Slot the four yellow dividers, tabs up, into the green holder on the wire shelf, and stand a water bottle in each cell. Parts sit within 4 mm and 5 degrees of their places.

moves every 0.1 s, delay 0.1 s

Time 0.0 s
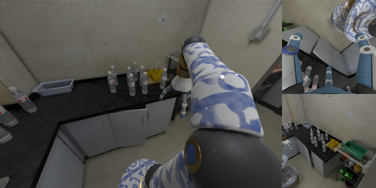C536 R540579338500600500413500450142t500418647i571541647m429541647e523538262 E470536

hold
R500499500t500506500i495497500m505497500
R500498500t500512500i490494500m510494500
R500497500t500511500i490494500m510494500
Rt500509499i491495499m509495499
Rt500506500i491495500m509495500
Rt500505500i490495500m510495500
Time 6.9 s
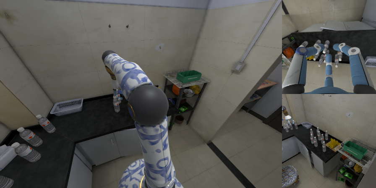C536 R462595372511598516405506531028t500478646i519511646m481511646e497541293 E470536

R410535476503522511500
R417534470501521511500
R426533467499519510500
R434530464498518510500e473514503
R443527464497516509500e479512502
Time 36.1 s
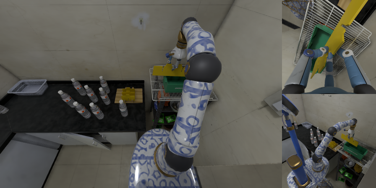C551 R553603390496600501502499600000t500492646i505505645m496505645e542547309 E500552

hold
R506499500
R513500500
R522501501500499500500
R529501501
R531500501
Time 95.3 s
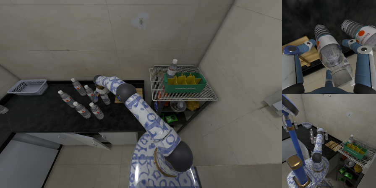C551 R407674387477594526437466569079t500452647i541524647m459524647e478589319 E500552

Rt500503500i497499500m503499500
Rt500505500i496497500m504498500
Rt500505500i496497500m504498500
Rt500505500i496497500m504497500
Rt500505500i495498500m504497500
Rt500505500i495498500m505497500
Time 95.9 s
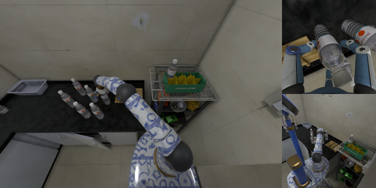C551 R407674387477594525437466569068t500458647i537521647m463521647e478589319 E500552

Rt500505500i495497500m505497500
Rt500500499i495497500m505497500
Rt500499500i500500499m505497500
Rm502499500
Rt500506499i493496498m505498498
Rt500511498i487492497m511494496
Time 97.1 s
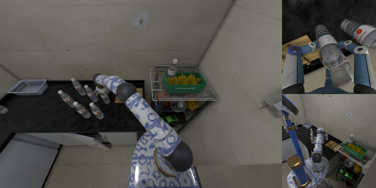C551 R409668387477594525437466570057t500462647i532518646m470517646e480583318 E500552

R534459499500507500500
R543459499500507500500
R546462499500507500500
R546465499499507499500
R547465498499507499500
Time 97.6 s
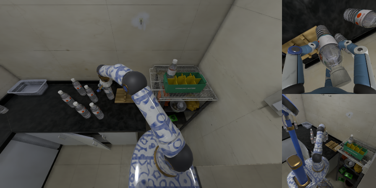C551 R425650387480594528445465576056t500462647i532518646m470516646e491565313 E500552

R547466498499506500500
R548466498499506500500
R548466498499506499500
R547466497500507499500
R548466496500507500500
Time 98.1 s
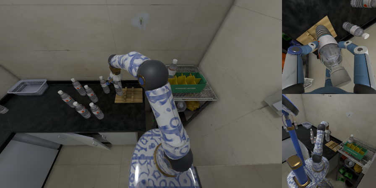C551 R450634386483594529454466582056t500462647i532518646m470516646e506549305 E500552

R548467496499507500500t500512497i485493496m513493496
R549468496499507499500
R549467496499508499500
R548467494500509500500
R547467494500509500500
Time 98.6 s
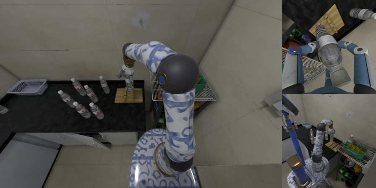C551 R478616384488594531467467588056t500462647i531518647m470516646e521538291 E500552

R548467493499509499500
R548468493499510499500
R549469492499511499500
R549470491500511500500
R549470492500511500500
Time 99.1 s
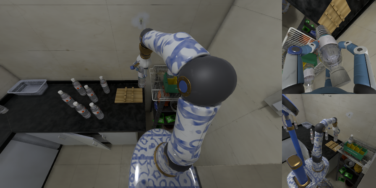C551 R501601380493595532481467593056t500462647i531518647m470516647e527534282 E500552

R549471492499512499500
R551473493499512499500i485493495m514494495
R552476493499512499500
R553478495500512500500
R553480497500512500500
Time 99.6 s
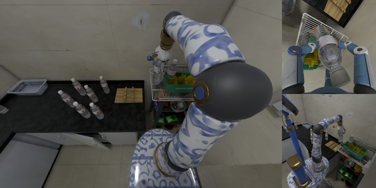C551 R528588376500595532501468595056t500462647i531518647m470516646e532532275 E500552

R555482500500511499500
R555485503499511499500
R555487508499511499500
R553490513500511499500
R548494521500511499500
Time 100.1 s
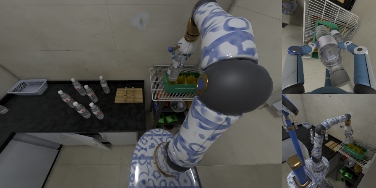C551 R557579377506595530521469593056t500462647i531518647m470516646e535533280 E500552

R540497528500510499500
R527501535500509500500m514495496
R515503536501507500500
R506503531501505499500
R501502522
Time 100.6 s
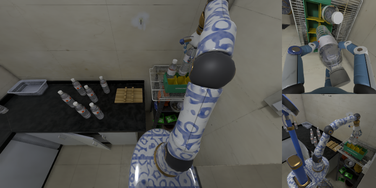C551 R575580393511595528537470588056t500462647i531518647m470516646e541544304 E500552

R499500510
R499498502
hold
hold
hold
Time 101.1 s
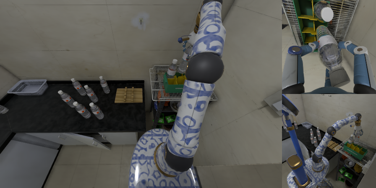C551 R575580398513595528538469587056t500462647i531518647m470517647e541546307 E500552

R497503500499500501500
R495508501498500501500
R495513501498500501500
R497516500e494499500
R499517499e494498498
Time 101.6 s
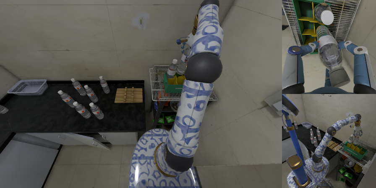C551 R573585398511596526538472588056t500462647i531518647m470517647e540546308 E500552

R500517499e496497497
R501518499
R500522498
R499529498
R500532498
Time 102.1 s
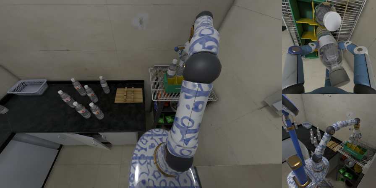C551 R574595398511596526538472588056t500463647i531518647m470517647e539545306 E500552

R501528499
R500522499
R499515499t499511497m515495495
R500510499
R500504499500501500500
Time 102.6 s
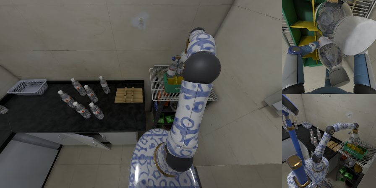C551 R574610398511596526538472588056t500463646i531518647m470517647e538545306 E500552

hold
hold
hold
R500500499t499508498i489494497m512496497
R500501499t500503499i496498499m504498499
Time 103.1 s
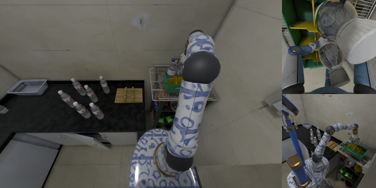C551 R574611398511596526539472588056t500463646i531518647m470517647e538545306 E500552

R500501500t500499500i501500500m499500500
R500501500t500498500i501500500m499500500
R500498500t500498500i501501500m498501500
R500491499t500497500i501501500m498501500
R500479500t500495500i504503500m494503500
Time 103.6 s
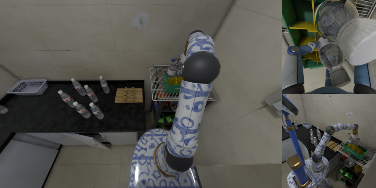C551 R574612398511596526539472588061t500461646i534520647m468518647e538545306 E500552

R500468500t500494500i507504500m492504500
R499459500500499500500i506503500m494504500
R497455499500498500500i503501500
R489460497500495500500m499501500
R478469495500493500500
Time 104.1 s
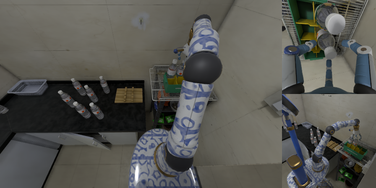C551 R573594398511596526538472588075t500455646i540523647m461523647e539544306 E500552

R463479491501491500500
R453488488501490501500
R447495486501489501500
R446500486501490501500
R446504486501490501500
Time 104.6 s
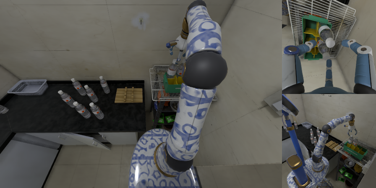C551 R553584393506595529523470593075t500454646i540523647m461523647e534539297 E500552

R446507486500490501500
R446510486500491501500
R446512487501491500500
R447513487501490501500
R448514487501490501500
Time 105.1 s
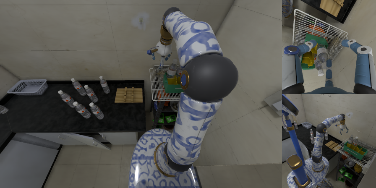C551 R522589385500595532505468595075t500454646i540523647m461523647e528535284 E500552

R448516487501490501500
R448518486501490501500
R449518487500490501500
R450519487501489501500
R449521488501488501500
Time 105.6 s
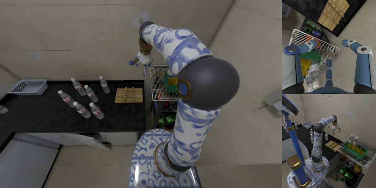C551 R497597379494594533490467594075t500454646i540523647m461523647e525534282 E500552

R450521488501488501500
R450523488501488501500
R451523488501489501500
R451523488501488501500
R451524488502488501500
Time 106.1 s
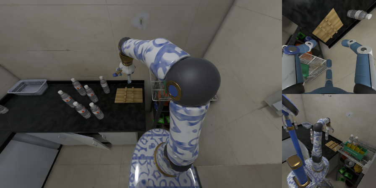C551 R467610372486594532469465588075t500454646i540523647m461523647e518536285 E500552

R451524488502488501500
R451523488501488501500
R450523488501487501500
R450522488501488501500
R449521488502488501500
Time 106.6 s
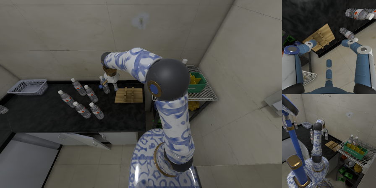C551 R443622367479593531452463579075t500454646i540523647m461523647e510540291 E500552

R450520488502488501500
R450519488501488502500
R450518488501489502500
R448518488501489501500
R448517488502489501500
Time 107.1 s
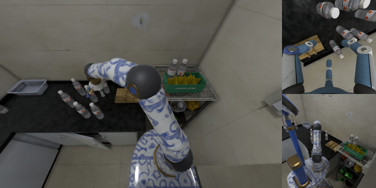C551 R416632360472592527436461566075t500454646i540523647m461523647e496549297 E500552

R447516488502490501500
R447516487501490501500
R447515487501490501500
R449515488501491501500
R452513489501493501500
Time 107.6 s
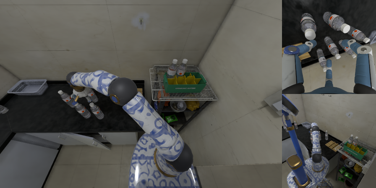C551 R385642353466591523424459551075t500454646i540523647m461523647e475570302 E500552

R458511491501494502500
R469508493501496502500
R478506495501497501500
R488503498
hold
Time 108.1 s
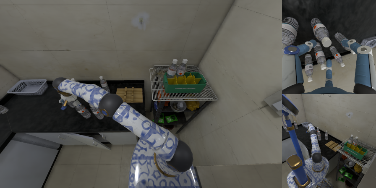C551 R368647349464591521421458545075t500454646i540523647m461523647e464587300 E500552

hold
hold
hold
R501504501t500497500i502501500m497501500
R502511501
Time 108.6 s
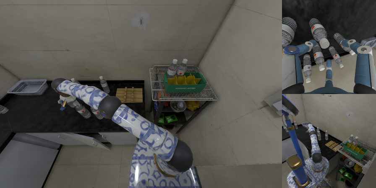C551 R367647349463591521421458544075t500454646i540523647m461523647e463589300 E500552

R502522502500501500500m498501500
R502532503
R501538502
R501538501
R501534500
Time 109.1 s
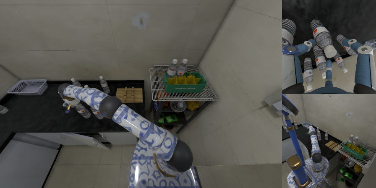C551 R368660350464591521421458545080t500452646i541524647m458524647e463592302 E500552

R501527500
R500520500
R500514500
R500507500
hold
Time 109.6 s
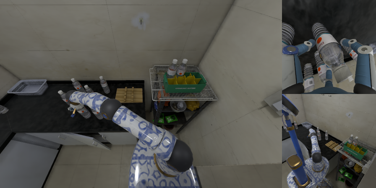C551 R368673350463591521421458545080t500452646i542524647m458524647e462597302 E500552

hold
Rt500503500i498499500m503499500
Rt500505500i496497500m504498500
Rt500505500m504498500
Rt500505500i496498500m504497500
Rt500505500i495498500m504497500
Rt500505500i495498500m505497500
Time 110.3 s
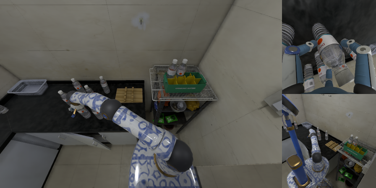C551 R368674350463591521421458545069t500458646i537521647m463521647e462597302 E500552

Rt500505500i495497500m505497500
Rt500501500i500499500m505497500
Rt500499500m505497500
Rt500502500i497498499m503499499
Rt500507499i490495498m507496498
Rt500511498i485492496m513493496
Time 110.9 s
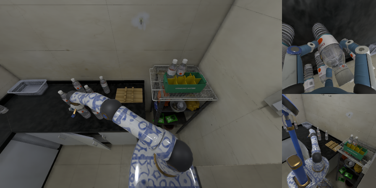C551 R368674350463591521421458545061t500461647i535520647m469518647e462597302 E500552

R500499499t500512497i484491495m515491495
R500493500
R501485500m514492495
R501471500500501501500i486492496m514493495
R503458500
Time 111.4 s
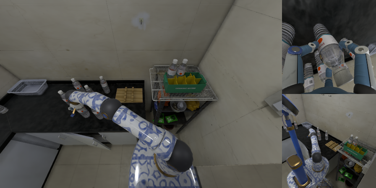C551 R368671349464591521421458545058t500462647i533519646m470516646e462596302 E500552

R506449501500503500500
R511445502500504500500
R516443503500505500500
R521444504499506500500
R526447505499506500500
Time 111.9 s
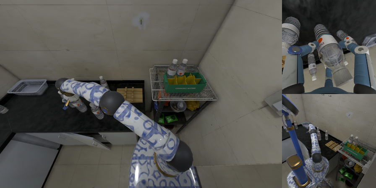C551 R375641351465591524425458551057t500462647i533518646m470516646e469577300 E500552

R529450506500506500500m513495496
R533451507500507500500
R536453507499507499500
R540456509499507499500
R541459509500507500500
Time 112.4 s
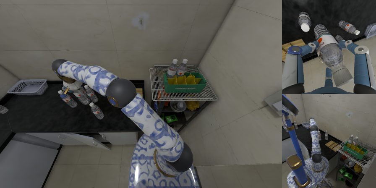C551 R392617355468591527432458560057t500462647i533518646m470516646e483559297 E500552

R543461509500508500500
R545462509500508499500
R546465510499508499500
R547467510499508500500
R549469510499508500500
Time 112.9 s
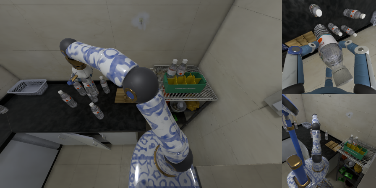C551 R416599360472591531441458569057t500462647i533518646m470516646e498545292 E500552

R550470511500508499500
R550473511500509499500i485494496
R551475511499509499500
R553477511499510499500
R553479512499510500500
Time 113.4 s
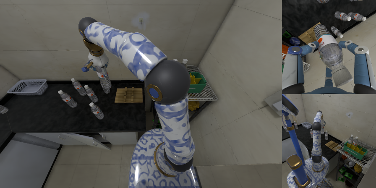C551 R443586366478591534453460578057t500462646i533518646m470516646e512538286 E500552

R553481512500510500500
R554483511500510499500
R555485511500511499500
R555487511499512499500
R556489511499512499500
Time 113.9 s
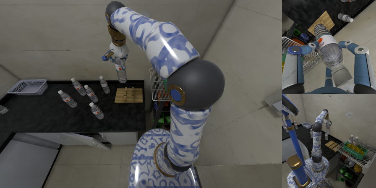C551 R471578372485592537469460586057t500462646i533519646m470516646e522534280 E500552

R556492509499512499500
R556493508500511500500
R557493508500512500500
R557494507500512499500m514496496
R556495505499512499500
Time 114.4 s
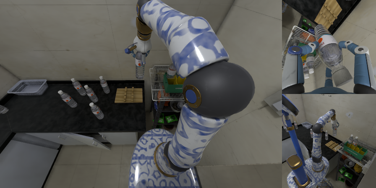C551 R501575377493592538488461591057t500462646i533519646m470516646e528533276 E500552

R557496503499512499500
R557496502500511499500
R557495500500511499500
R557494499500511500500
R557494498500511500500
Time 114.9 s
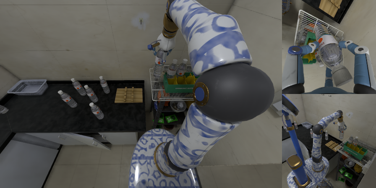C551 R529574378501593538505462592057t500463646i533519646m470517646e531532275 E500552

R556494497500510499500
R557494496499510499500
R556494496499510499500
R557494499500511499500
R557496501500511499500
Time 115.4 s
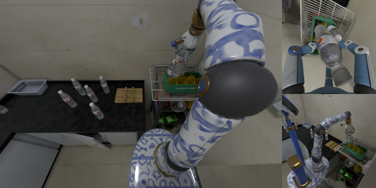C551 R559572376508593536522463590057t500463646i533519646m470517646e534533277 E500552

R557498505500511500500
R555501511500511500500
R547505521500511499500
R538510528500510499500
R525513533500508499500
